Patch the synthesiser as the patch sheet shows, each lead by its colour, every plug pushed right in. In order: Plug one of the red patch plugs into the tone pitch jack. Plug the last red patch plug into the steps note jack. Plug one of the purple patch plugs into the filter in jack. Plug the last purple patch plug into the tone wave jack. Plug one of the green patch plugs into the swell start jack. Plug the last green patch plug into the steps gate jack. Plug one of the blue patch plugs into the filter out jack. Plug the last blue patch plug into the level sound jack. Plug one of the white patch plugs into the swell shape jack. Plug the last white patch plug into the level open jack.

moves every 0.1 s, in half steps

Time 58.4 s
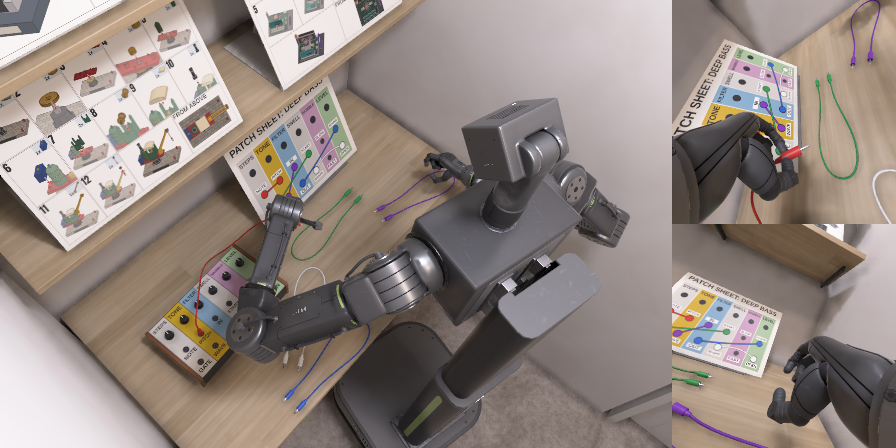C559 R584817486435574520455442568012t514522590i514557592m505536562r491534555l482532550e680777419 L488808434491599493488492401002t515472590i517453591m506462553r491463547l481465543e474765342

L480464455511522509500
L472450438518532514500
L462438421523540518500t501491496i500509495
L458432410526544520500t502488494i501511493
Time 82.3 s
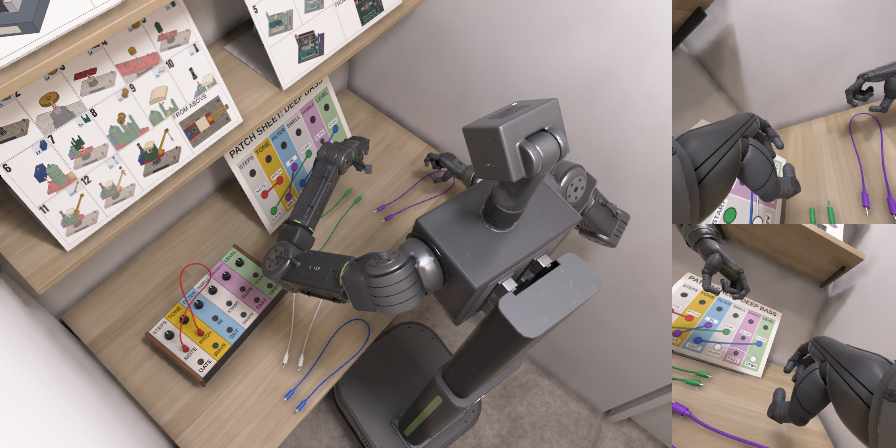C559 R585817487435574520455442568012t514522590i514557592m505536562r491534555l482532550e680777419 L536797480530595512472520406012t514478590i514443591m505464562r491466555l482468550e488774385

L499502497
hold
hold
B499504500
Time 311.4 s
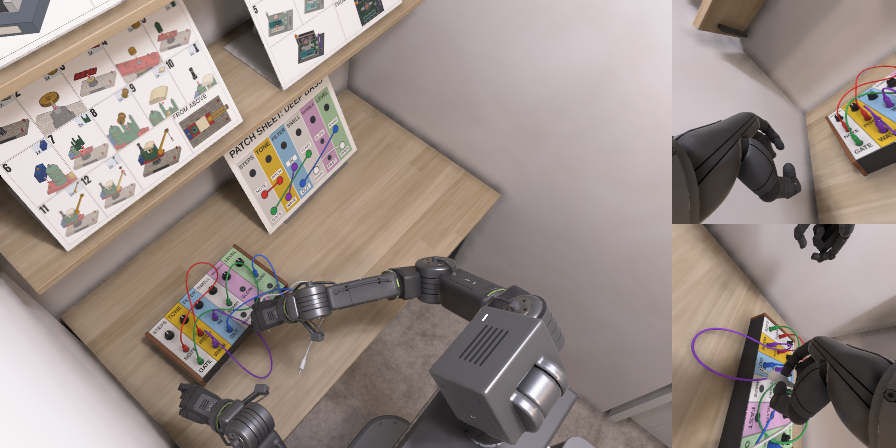C559 R473808368481589542408499460002t515529590i517547592m505539552r492536546l482535542e573778381 L442797318470594515584534458012t514478590i514443592m505463562r492466555l482467550e516799249

R473488521559454534500t502513493i501487492m500499501
R475488524558454538500t502515492i502486490
R475488524556456541500t502517490i503484489
R475492524551458544500t502519489i503483488
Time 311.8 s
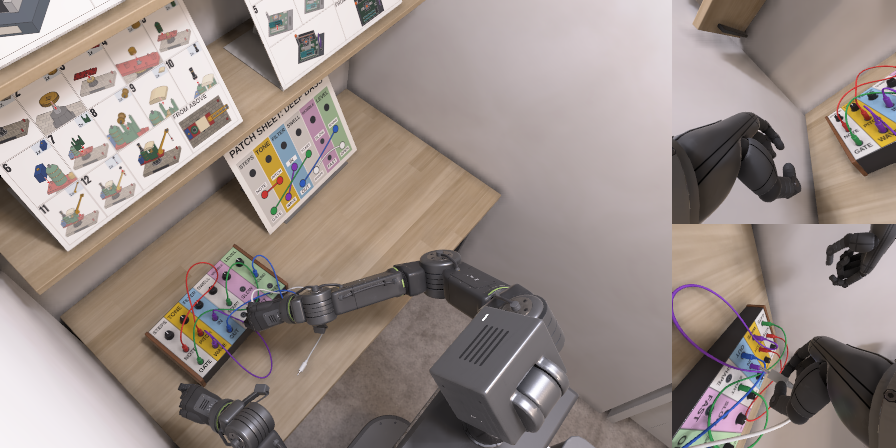C559 R467806372452565559422499437001t516529589i516547591m505538553r492537547l482535543e576776384 L442797318470594515584534458012t514478590i514443592m505463562r492466555l482467550e516799249

R473496523546458544500i504483488
R473512523536464537500t502518489
R473528523527474529500
R473546523515484520500
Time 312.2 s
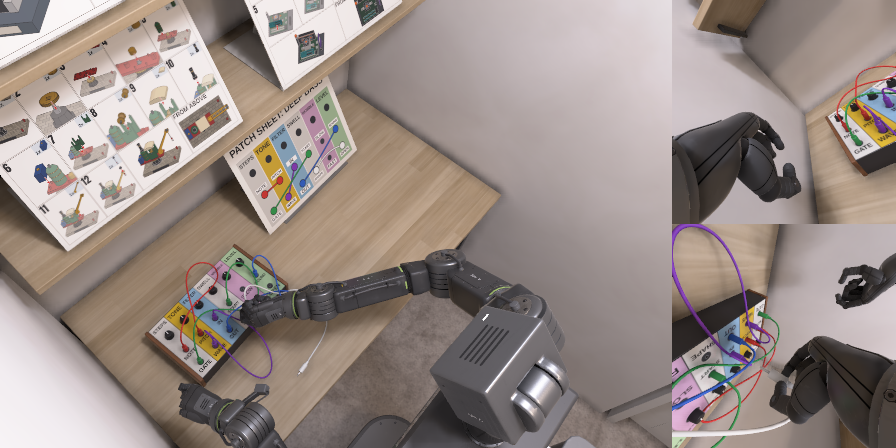C559 R461806376428538559437500423000t516529590i516547591m505538553r492537547l482535543e579777384 L442797318470594515584534458012t514478590i514443592m505463562r492466555l482467550e516799249

R473558523
R477556518
R483548514
R490532509
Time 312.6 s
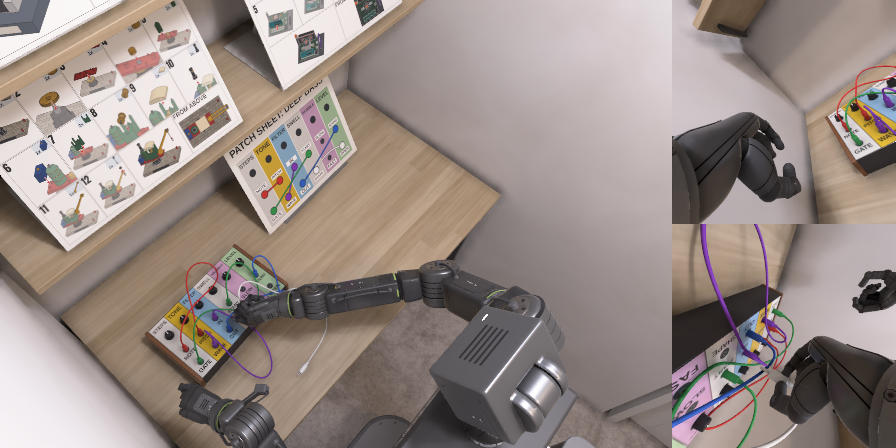C559 R457815380424532557440499420000t516529590i516547591m505538553r492537547l482535543e575780379 L442797318470594515584534458012t514478590i514443592m505463562r492466555l482467550e516799249

Ri504484489
Rt501513493i502488492m500501499
Rt501508496i502492495r500500499
R501500498i501492496
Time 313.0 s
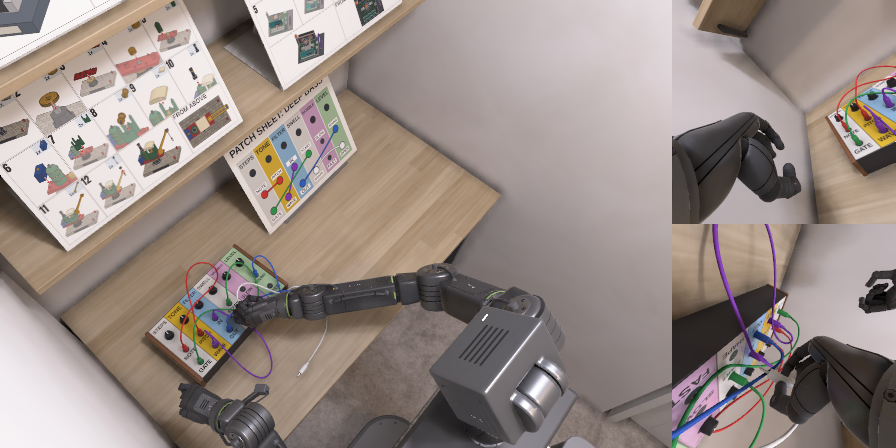C559 R456817380425533557440499420001t516529590i517547591m505538552r492537547l482535543e574781378 L442797318470594515584534458012t514478590i514443592m505463562r492466555l482467550e516799249

Rt501507496i500492495
Rt501508496
hold
hold
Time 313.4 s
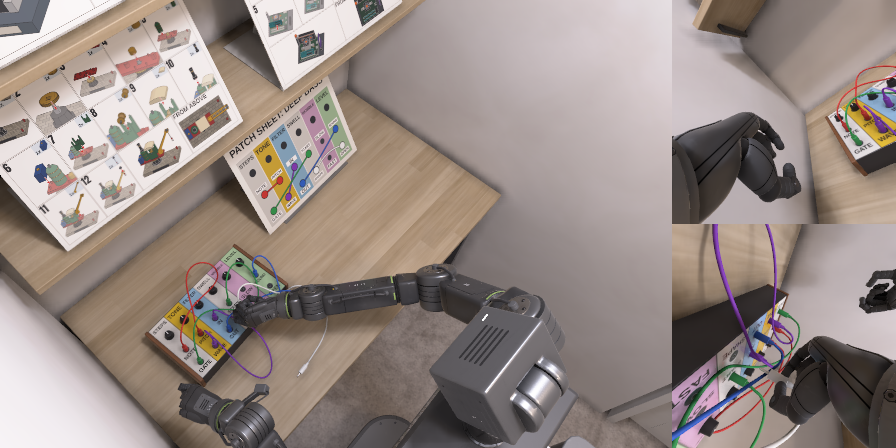C559 R456817380425533557439499420002t516529590i515547591m505539552r492536546l482535542e574781378 L442797318470594515584534458012t514478590i514443592m505463562r492466555l482467550e516799249

R502506501
R502514501498500499500
R502524501496500498500
R502532501494500498500
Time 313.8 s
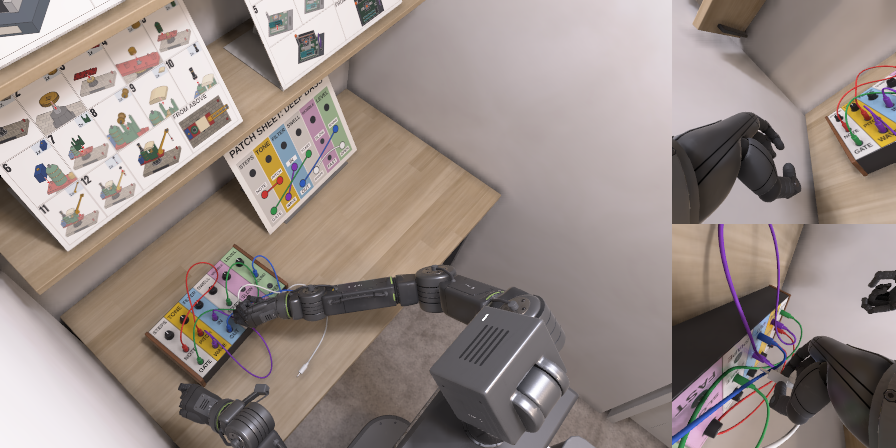C559 R456819381425533557439499420002t516529590i515547591m505539552r492536546l482535542e574782377 L442797318470594515584534458012t514478590i514443592m505463562r492466555l482467550e516799249

R503530499
R503524499
R503514499
hold
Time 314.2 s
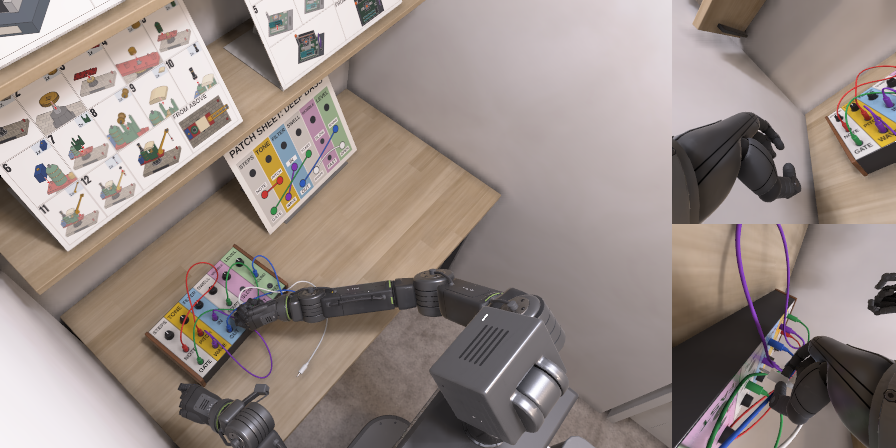C559 R456824381425535556439498420002t516529590i515547591m505539552r492536546l482535542e573783375 L442797318470594515584534458012t514478590i514443592m505463562r492466555l482467550e516799249

hold
hold
R502502501
R502506501502500501500
R500510500
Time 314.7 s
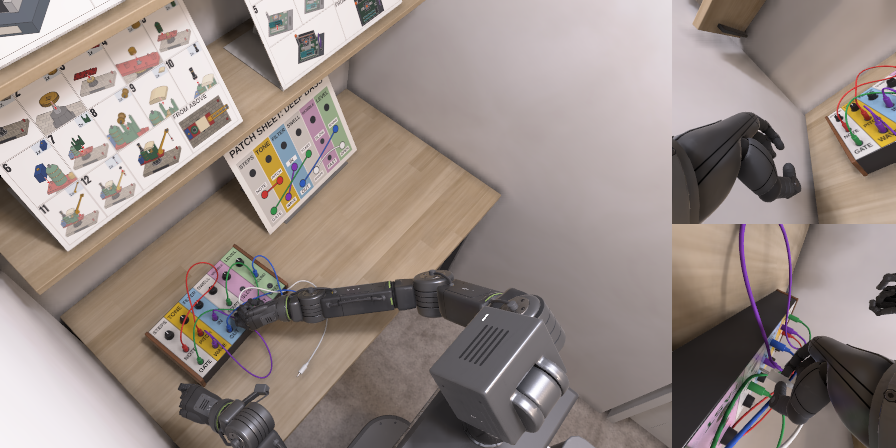C559 R456825381425535556439498420002t516529590i515547591m505539552r492536546l482535542e572783374 L442797318470594515584534458012t514478590i514443592m505463562r492466555l482467550e516799249

R501510498t500509496i502491495m500499501r500500501
R501510498
R503510499
hold
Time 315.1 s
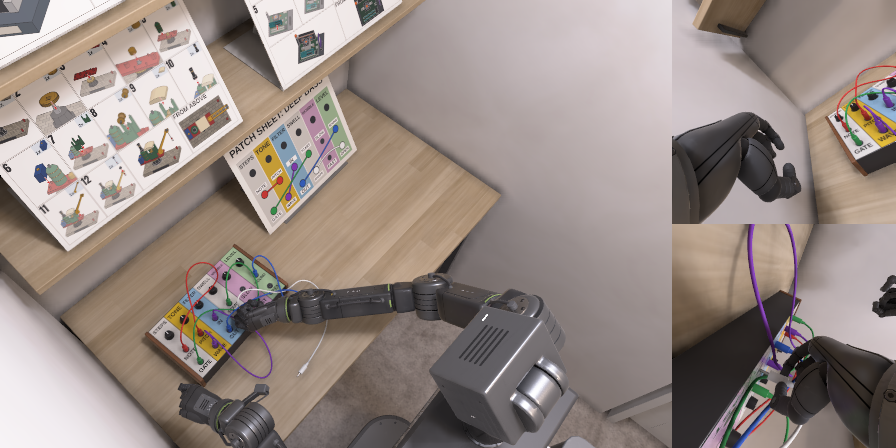C559 R456826381425534556439498420001t515529590i517547591m505538553r492536547l482535543e572784373 L442797318470594515584534458012t514478590i514443592m505463562r492466555l482467550e516799249

Rt501510495i500489494
Rt502512494i501488493
Rt502514493i500486491
Rt503516491i500484489
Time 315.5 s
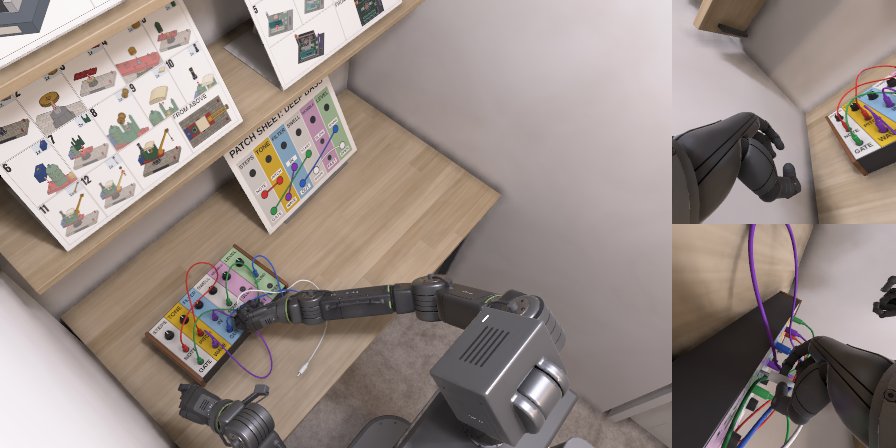C559 R456827380425534556439498420001t514529590i517547592m505538553r492536547l482535543e572784373 L442797318470594515584534458012t514478590i514443592m505463562r492466555l482467550e516799249

Rt503515492i502485490
Rt502512494i501487492m500500499
Rt502511495i502488494r499500499
R502500501t502509496i502490495
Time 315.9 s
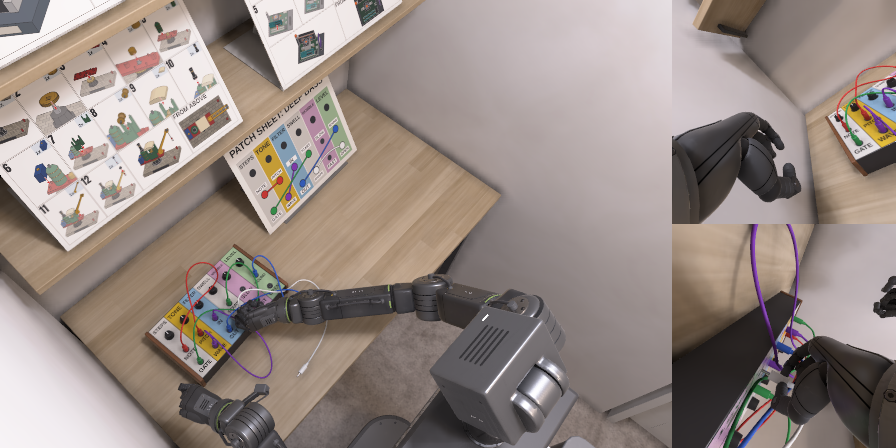C559 R456827381425534556439498420001t514529590i517547592m505538552r492536547l482535543e572784373 L442797318470594515584534458012t514478590i514443592m505463562r492466555l482467550e516799249

Rt502512495i501488493
R503502503t502510496i502490494
R504504502
R505506504t502512494i502488492m500500501
